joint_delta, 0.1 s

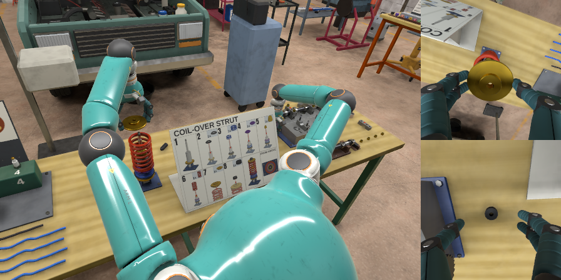R joints 102 110 -106 83 112 -67 -82, 388 -631 54, 0 1 -100, 34 94 1, 94, tips 0 -56 145, 12 55 146, -12 55 146. L joints 135 23 -72 39 -77 108 133, 574 -28 318, 0 -2 -100, 11 99 -2, 73, tips 0 45 146, 12 -44 147, -12 -45 147. Torso joints 413. Base. Camera -79 326 850, 51 -57 -64, -71 -70 6

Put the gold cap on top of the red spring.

R500500500500500500500501t500500500i500501500m500500500 L507486501489502499516485t500482498i500514499m500514499 B500500500
